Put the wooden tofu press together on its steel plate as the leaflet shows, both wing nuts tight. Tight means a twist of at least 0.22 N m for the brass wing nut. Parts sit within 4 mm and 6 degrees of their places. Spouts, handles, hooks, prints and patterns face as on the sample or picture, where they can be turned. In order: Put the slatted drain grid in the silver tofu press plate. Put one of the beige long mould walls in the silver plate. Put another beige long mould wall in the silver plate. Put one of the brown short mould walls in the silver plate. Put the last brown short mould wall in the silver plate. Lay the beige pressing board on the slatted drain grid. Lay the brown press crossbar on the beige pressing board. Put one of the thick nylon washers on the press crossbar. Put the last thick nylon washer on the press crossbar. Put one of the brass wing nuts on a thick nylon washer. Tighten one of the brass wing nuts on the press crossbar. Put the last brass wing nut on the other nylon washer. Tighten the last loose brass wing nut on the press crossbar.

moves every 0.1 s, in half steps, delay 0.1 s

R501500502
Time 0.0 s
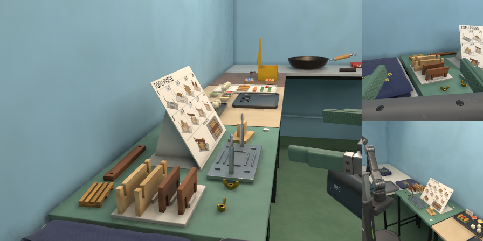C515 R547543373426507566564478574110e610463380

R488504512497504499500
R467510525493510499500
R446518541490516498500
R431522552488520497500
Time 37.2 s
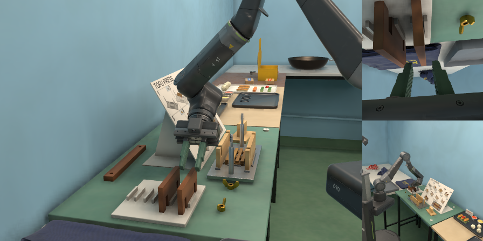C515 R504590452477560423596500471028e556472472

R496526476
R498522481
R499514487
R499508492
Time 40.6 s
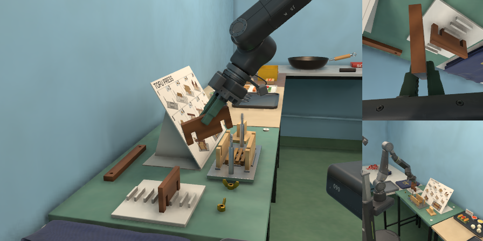C515 R514565476440580497527516405011e599444451

R532490549507534510500
R534494548504532514500
R531500541503524512500
R524504531500518509500
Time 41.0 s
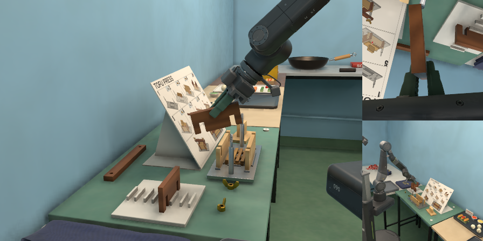C515 R521563487434574515502522402011e604443449

R522508525499514507500e508500514
R523510523497512508500e511500519
R521510519495510509500e509500525
R517510514495510509500
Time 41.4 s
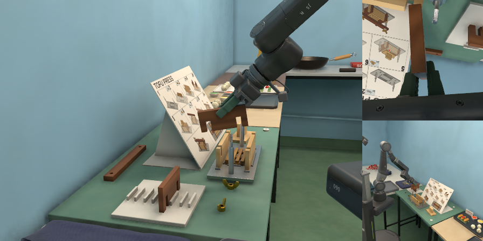C515 R526565492432570522490520403011e606443452

R515510513495508509500
R515510513493508510500
R517514514492508512500
R526528519488510516500
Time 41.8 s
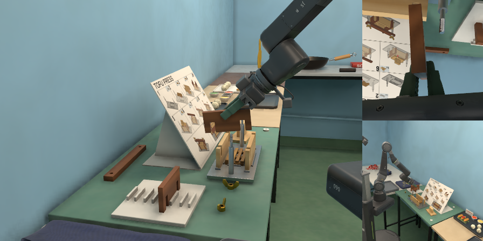C515 R529568495429567523482515403011e606443458

R530542524484512518500
R524546520485510515500
R515540509490506511500
R507522501
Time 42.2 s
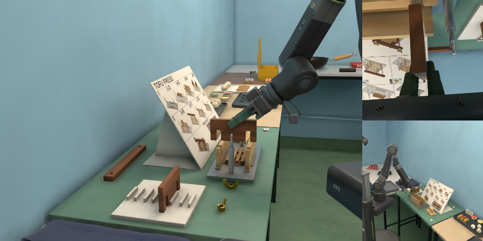C515 R535576500424561522473502404011e600448474

hold
hold
R501500497
hold
